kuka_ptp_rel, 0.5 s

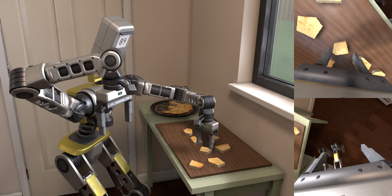R joints -12 125 35 98 -52 103 -146, 358 -345 317, 0 0 -100, -13 -99 0, 110. L joints 74 29 -69 82 -106 102 -64, 511 152 54, 0 1 -100, -92 39 1, 64. Torso joints 274. Base. Camera 815 -972 650, -46 84 -31, 88 47 -2

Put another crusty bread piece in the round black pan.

L: PTP_REL {A1 -0.12, A2 -0.81, A3 -0.37, A4 -1.04, A5 -0.38, A6 -0.62, A7 -0.46}
